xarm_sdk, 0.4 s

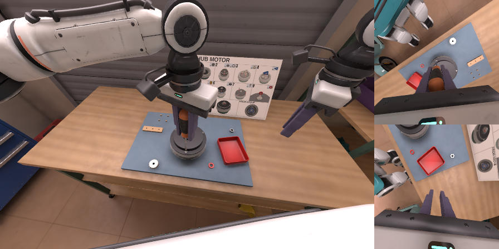R 342 -353 209, 0 0 -100, 69 -72 -1, 22. L 373 -39 209, 0 0 -100, 65 76 0, 29. Base. Head -8 49. Camera 147 -11 509, 65 -9 -75, -14 -99 0
right.set_servo_cartesian([341.7, -353.0, 209.3, -179.7, 0.0, 43.9])
right.set_gripper_position(146)
left.set_servo_cartesian([372.7, -39.4, 208.6, 180.0, 0.2, 139.8])
left.set_gripper_position(190)
base.move(0.0, 0.0, 0.0)
head.move(-8.2, 49.0)

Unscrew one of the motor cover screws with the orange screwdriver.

left.set_servo_cartesian([372.6, -39.4, 207.0, 180.0, 0.3, 158.5])
left.set_gripper_position(0)
base.move(-0.1, 0.0, 0.0)
